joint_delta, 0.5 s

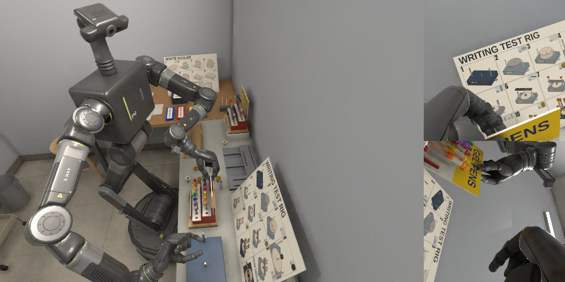R joints 39 72 -84 69 -136 -83 139, 459 -430 234, 97 21 16, -26 87 42, 9, tips 15 30 124, 16 64 125, 6 44 74, -10 41 66, -21 39 60. L joints 68 -2 -89 100 17 -98 120, 425 -156 226, 26 -33 -91, -94 -32 -15, 0, tips 15 -39 124, 24 -53 125, 6 -52 125, -10 -43 56, -22 -42 51. Torso joints 384. Base. Camera 599 -689 928, -21 71 -67, 97 25 -4

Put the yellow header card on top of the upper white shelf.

R500500500500500500500501t500500500i499500500m500500500r500500500l500500500 L495499495493494507501500t502489496i499505498m499504498r500500500l500500500 B500500500
